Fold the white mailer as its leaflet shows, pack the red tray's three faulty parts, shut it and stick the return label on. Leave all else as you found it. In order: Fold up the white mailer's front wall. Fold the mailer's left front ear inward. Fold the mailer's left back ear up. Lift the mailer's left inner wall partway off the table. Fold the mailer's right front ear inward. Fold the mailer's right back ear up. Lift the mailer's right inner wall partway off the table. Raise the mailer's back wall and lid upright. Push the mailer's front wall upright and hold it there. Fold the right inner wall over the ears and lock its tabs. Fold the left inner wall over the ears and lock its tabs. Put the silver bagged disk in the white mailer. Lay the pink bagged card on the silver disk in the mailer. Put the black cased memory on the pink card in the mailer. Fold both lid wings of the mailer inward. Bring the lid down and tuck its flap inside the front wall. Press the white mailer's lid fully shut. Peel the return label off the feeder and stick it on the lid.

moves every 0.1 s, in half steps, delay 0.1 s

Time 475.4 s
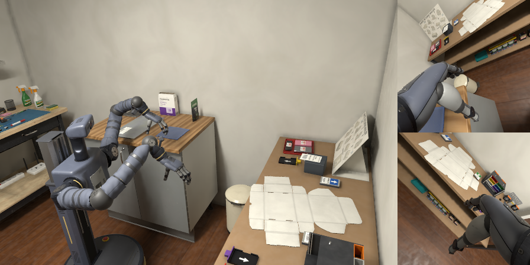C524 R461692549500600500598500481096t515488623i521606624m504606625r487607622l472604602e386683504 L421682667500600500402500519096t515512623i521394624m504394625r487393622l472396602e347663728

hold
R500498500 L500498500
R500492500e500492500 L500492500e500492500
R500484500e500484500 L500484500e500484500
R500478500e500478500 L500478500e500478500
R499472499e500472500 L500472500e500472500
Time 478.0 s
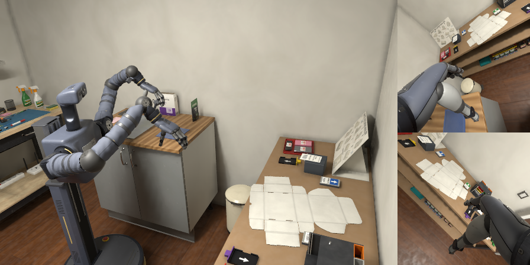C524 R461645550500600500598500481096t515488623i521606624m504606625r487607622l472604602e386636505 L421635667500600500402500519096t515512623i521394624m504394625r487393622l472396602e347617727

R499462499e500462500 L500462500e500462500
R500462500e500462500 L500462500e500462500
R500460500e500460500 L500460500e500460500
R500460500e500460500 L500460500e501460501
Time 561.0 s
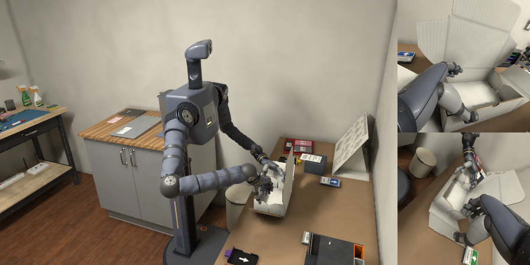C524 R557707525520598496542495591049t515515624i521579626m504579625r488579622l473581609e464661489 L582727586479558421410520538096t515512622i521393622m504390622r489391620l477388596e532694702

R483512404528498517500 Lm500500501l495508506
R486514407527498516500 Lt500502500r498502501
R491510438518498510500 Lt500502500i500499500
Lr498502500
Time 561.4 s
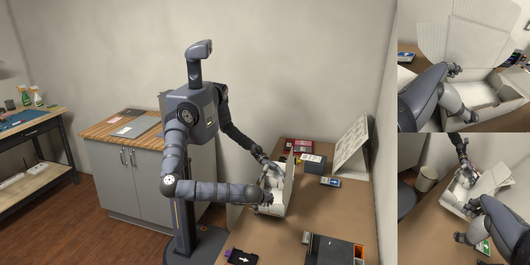C524 R552709506509598517542481589049t515515624i521579626m504579625r488579622l473581609e464660488 L583727586480558421410520538096t516514621i521391622m504390623r489392621l477388597e532694702

R503504497500500503500 Ll495508506
hold
Lt499500500
R504508499
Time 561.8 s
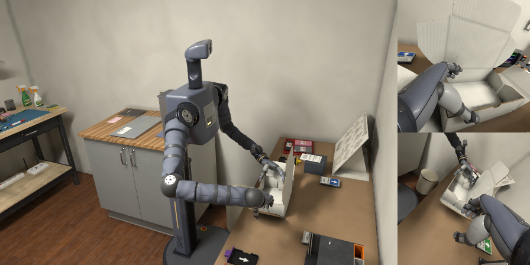C524 R551709505508598518542480589049t515515624i521579626m504579625r488579622l473581609e465660488 L583727586480558421410520538096t516515621i521390622m504390623r489395621l478389597e533694702

R507538496 Lt499501500
R511572494500498500500
R514582497
R516570504 Lt500499500
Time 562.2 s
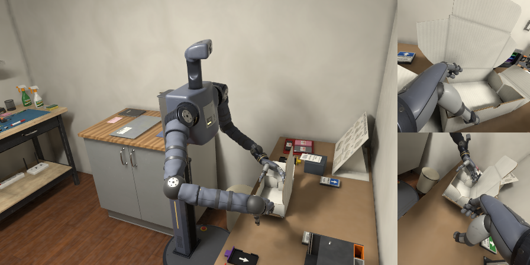C524 R552717504508598518541480589049t515515624i521579626m504579625r488579622l473581609e467664490 L583727586480558421410520538096t515517621i521390622m504390623r489395621l478389597e533694702

R517532517499498501500
R518492530
R521468538500500500500
R523466540
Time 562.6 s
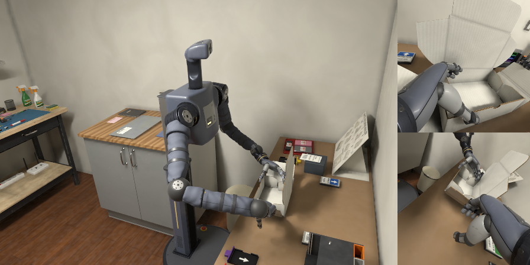C524 R555723509507598518540481590049t515515624i521579626m504578625r488579622l473581609e471668492 L583727586480558421410520538096t515517621i521390622m504390623r489395621l478389597e533694702

R523472542499500501500
R525482548497500503500
R527490552
R528496554501500499500
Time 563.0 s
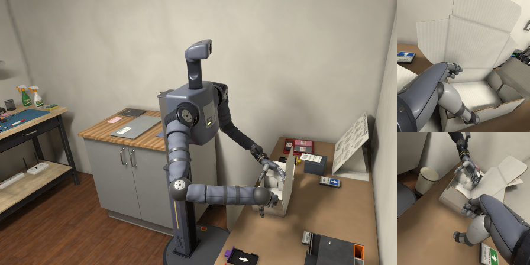C524 R560718519506598517541482590049t515515624i521579626m504578625r488579622l473581609e473668492 L583727586480558421410520538096t515517621i521390622m504390623r489395621l478389597e533694702

R527500552506500497500m499501500
R525500548510500496500e516514510
R525500548513500496500e514514511
R527502547514500494500
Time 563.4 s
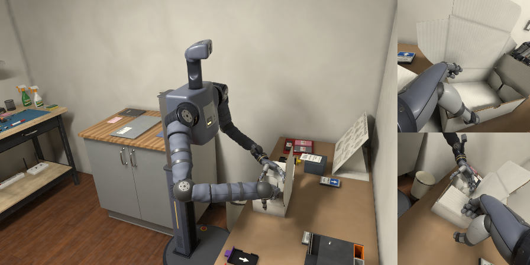C524 R565717530509597521540477589048t515515624i521579626m504578625r488579622l473581609e476671494 L583727586480558421410520538096t516517621i521390622m504390623r489395621l478389597e533694702

R524510544513500496500
R521514538511500494500
R517518534510500496500m500503501
R517524531508500497500m501504501
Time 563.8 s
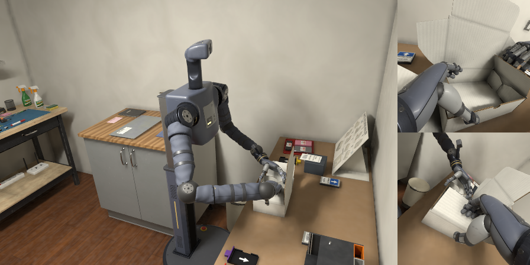C524 R569718539513594530539467586046t515515624i521576625m503577625r488579622l473581609e479675498 L583727586480558421410520538096t515517621i521390622m504390623r489395621l478389597e533694702

R514530525506500497500i500505500
R511534520504500499500
R510536516504500499500i500504500
R508536514i501503500
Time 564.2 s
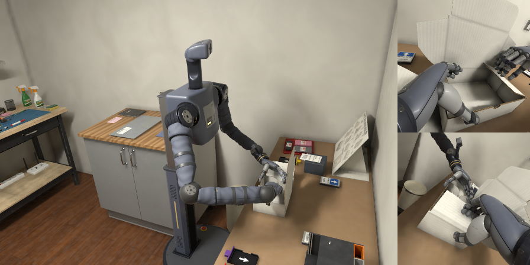C524 R571723544515593534538463584048t515515624i521578625m504579625r488579622l473581609e481679502 L583727586480558421410520538096t516517621i521390622m504390623r489395621l478389597e533694702

R507534513489500506500i501500500m500503501
R507534510476500513500i500499500
R507534504473500513500
R504536501479500510500
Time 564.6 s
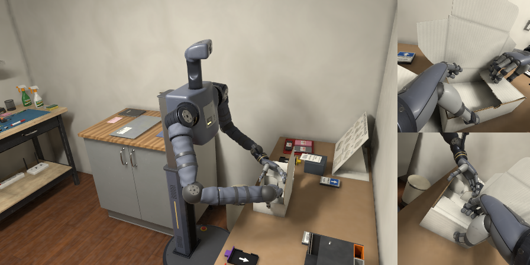C524 R573730547511596526540472587050t515515624i521580625m504581625r488579622l473581609e484681504 L583727586480558421410520538096t516517621i521390622m504390623r489395621l478389597e533694702

R503538500483500508500i500499500
R503538500483500508500t500504500i500500501r500496500l500497500
R503528497486500506500t500505500i500500501r500495500l500496500
R503518494490500504500i500499500r500499500l500496500
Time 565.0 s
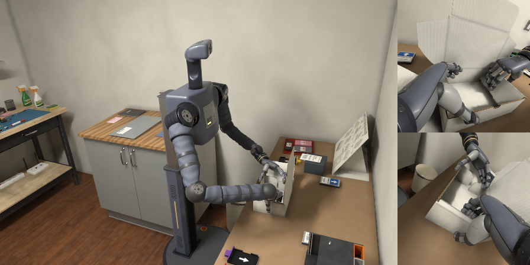C524 R572737547505599513541486590049t515517624i521580626m504581626r488578622l473580609e487680505 L583727586480558421410520538096t516517621i521390622m504390623r489395621l478389597e533694702

R501514493493500504500t500504500i500499499m500500499r500501500l500496500
R500512494493500504500t500504500l500496500
R501510496494500503500l500496500
R503508494494500503500t500504500l500495500
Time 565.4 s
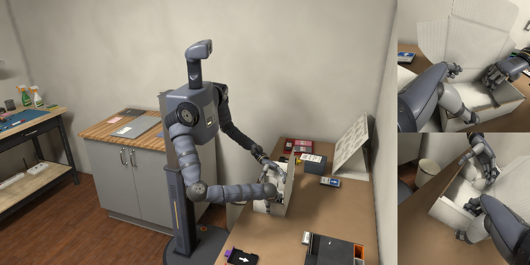C524 R572740546503600507541492591044t515522624i521580625m504581625r488578622l472575609e488680505 L583727586480558421410520538096t516517621i521390622m504390623r489395621l478389597e533694702

R501506493494500503500t500504500l500495500
Rl500495500
R500504494497500503500t500503500l500501500
R501504493496500504500t500503500
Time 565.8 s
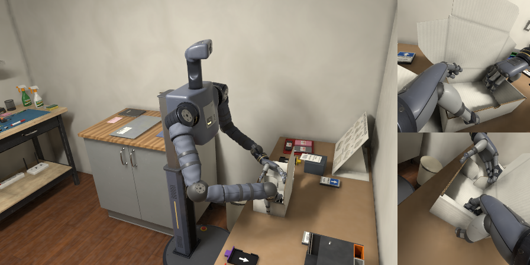C524 R572740545501600504541496591040t515526624i521580625m504581625r488578622l472571609e489680504 L583727586480558421410520538096t516517621i521390622m504390623r489395621l478389597e533694702

R501504493t499503500
R500502494496500501500t499503500
R500502494t500503500
R503502494497500503500t500503500
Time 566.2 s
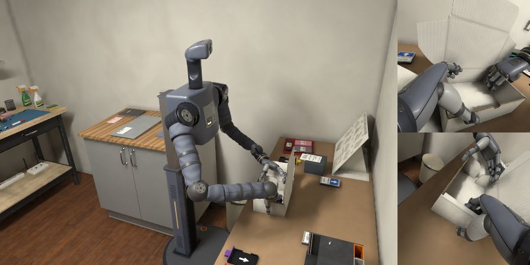C524 R571740544500600501541499591036t515529624i521580625m504581625r488579622l472573609e489679504 L583727586480558421410520538096t516517621i521390622m504390623r489395621l478389597e533694702

R503502494t500503500
Rt500503500
Rt500503500
Rt500503500
Rt500503500
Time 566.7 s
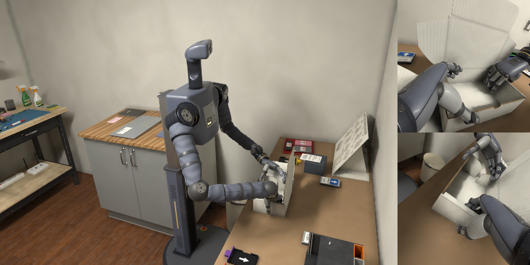C524 R571740543499600500541500591032t515533624i521580625m504581625r488579622l472574609e489679504 L583727586480558421410520538096t516517621i521390622m504390623r489395621l478389597e533694702

Rt500503500
Rt500503500
Rt500503500
Rt500503500
